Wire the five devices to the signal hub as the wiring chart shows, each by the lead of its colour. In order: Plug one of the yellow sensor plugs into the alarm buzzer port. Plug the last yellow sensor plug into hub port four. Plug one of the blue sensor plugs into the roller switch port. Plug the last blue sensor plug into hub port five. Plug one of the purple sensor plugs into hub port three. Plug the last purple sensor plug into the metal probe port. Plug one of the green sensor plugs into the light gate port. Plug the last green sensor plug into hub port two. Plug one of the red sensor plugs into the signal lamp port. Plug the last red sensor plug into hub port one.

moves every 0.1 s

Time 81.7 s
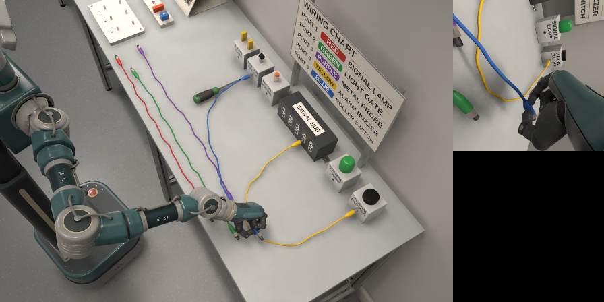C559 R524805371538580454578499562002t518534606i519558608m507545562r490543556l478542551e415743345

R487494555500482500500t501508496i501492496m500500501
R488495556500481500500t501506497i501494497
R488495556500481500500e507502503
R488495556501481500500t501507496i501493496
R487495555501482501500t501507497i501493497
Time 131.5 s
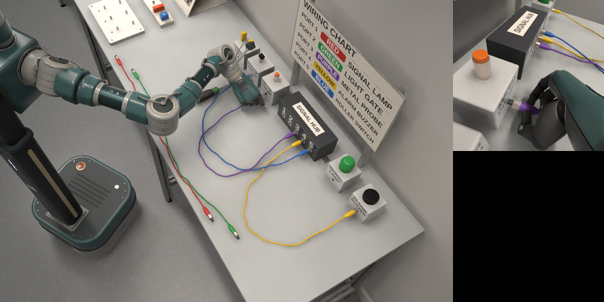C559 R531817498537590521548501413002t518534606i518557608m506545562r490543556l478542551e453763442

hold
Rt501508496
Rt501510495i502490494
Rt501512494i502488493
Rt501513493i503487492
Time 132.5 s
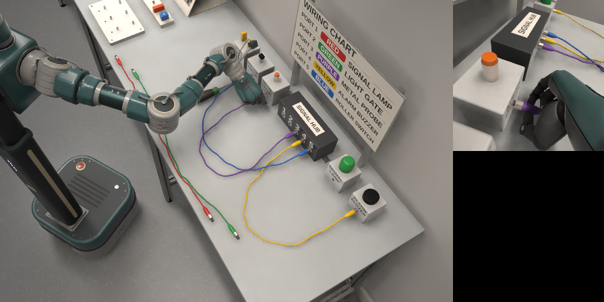C559 R533817500537590521548501412001t516535605i518557607m506545562r490543556l478542551e454765445

R505500507
hold
hold
R499499501
R496499498
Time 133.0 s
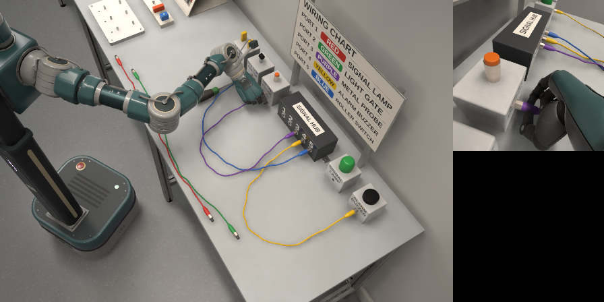C559 R533817500538590521548501412001t517535606i519557607m506545562r490543556l478542551e454766446

R496499498
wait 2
Rt503513494i503487492
Rt501505498i501495498
Rt500499500i500501500
hold
R498499499t500498500i500501499
Rt500497501i500501499
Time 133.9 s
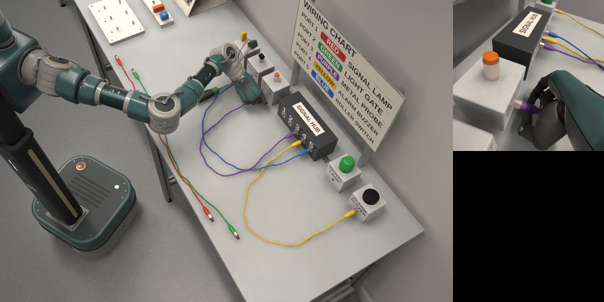C559 R533817500537590522549501413005t518533606i518560608m506545562r490543556l478542551e454765444

Rt499494501i499506499m500499502r500499501l500499501
Rt499493500i499509500m500499506r500499502
Rt500496500i499507501m500500507r500498506l500499504
Ri499503501m500500506r500499504l501497505
Rm500500506r500497504l501498506
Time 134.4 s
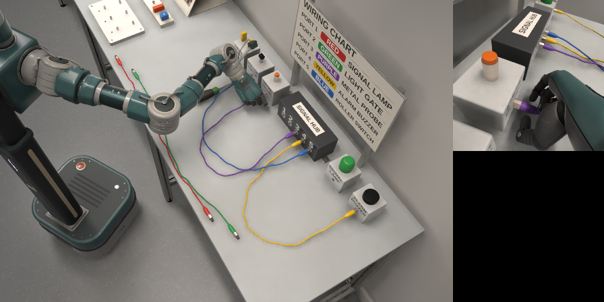C559 R533817500537590522549501413015t517526607i517568608m506544570r490541561l478539555e454765444

Ri500499500m500499505r500499505l501499504
Rl500501503
Rl500500502
hold
Rr500500501
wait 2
R499498500
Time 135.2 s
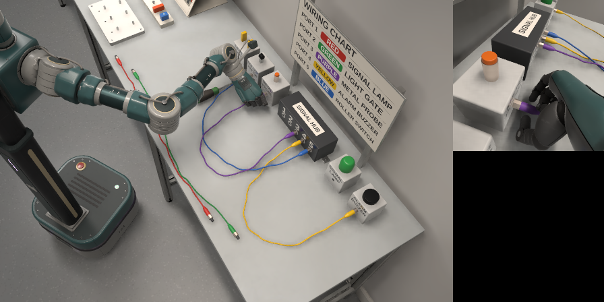C559 R533817500537590521548501413014t517526607i517567608m506543574r490540566l478539559e454765444

hold
hold
R499499499
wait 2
R495489497
R490479496500499500500
R483472498500495500500
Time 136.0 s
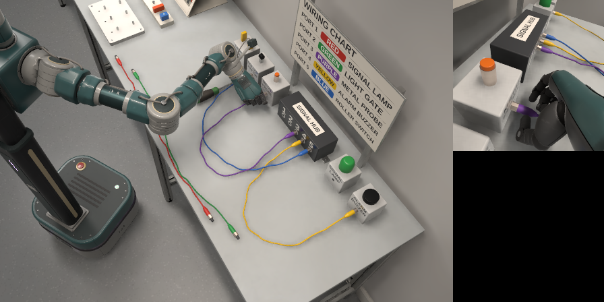C559 R531813499537590522549501413014t517526607i517567608m506543574r490540566l478539559e453763442

R477475502501489500500
R474484507502484499500
R473493511502481499500
R473498514502480500500
R473498515502480500500
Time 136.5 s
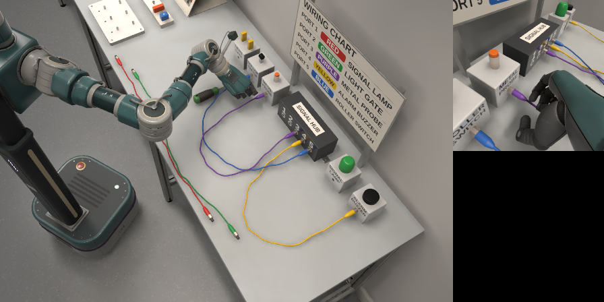C559 R519806503531589533570502429014t517526607i517567608m506543574r490540566l478539559e449755431

R473498514502479500500
R473498514502479500500
R474498514502479499500
R474498515502479499500
R474498515502479500500
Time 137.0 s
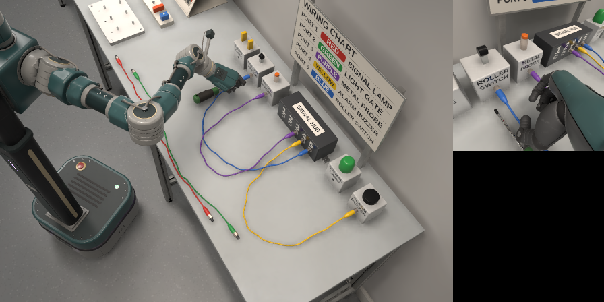C559 R507805511520588543589502455014t517526607i517567608m506543574r490540566l478539559e445747424

R474498514502480500500e492492489
R474498514502480500500
R474497515502479499500
R474498515502479499500
R473498515502479500500
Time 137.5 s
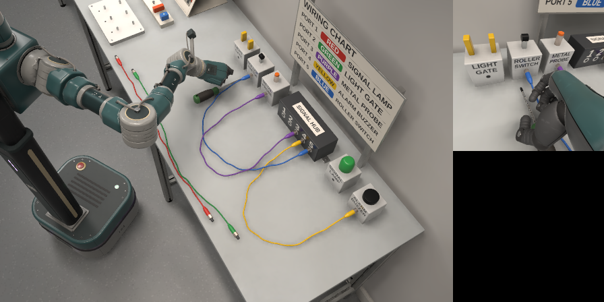C559 R493804519502586550600501494014t517526607i517567608m506543574r490540566l478539559e442744419

R474498515502479500500
R474497515502479499500
R474497516502479499500
R474497516502480500500
R476498515502481500500
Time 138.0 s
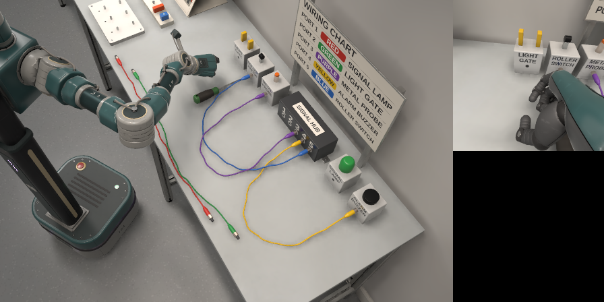C559 R479803527485585550595500530014t517526607i517567608m506543574r490540566l478539559e440741418

R478499513502483500500
R482498510502486500500
R487498507501490500500
R493499504
hold
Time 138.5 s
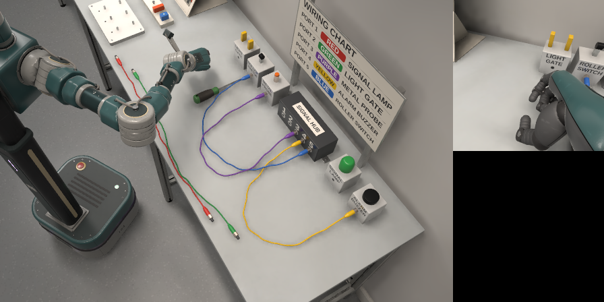C559 R472803532475584547587498549014t517526607i517567608m506543574r490540566l478539559e441741419

R498500500
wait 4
R498500500
hold
hold
R498500500
hold
hold
B497502500
B490509500
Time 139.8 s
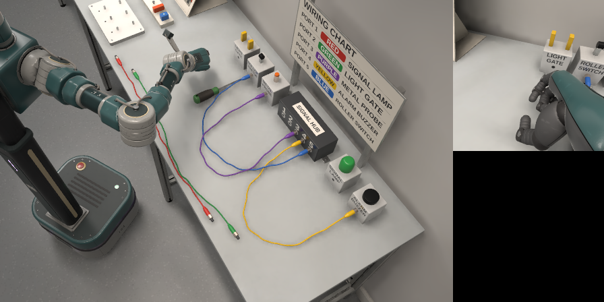C559 R471803532475584547587499549014t517526607i517567608m506543574r490540566l478539559e441742419

B480519500
B469530500
B460539500
B455544500
B453545500
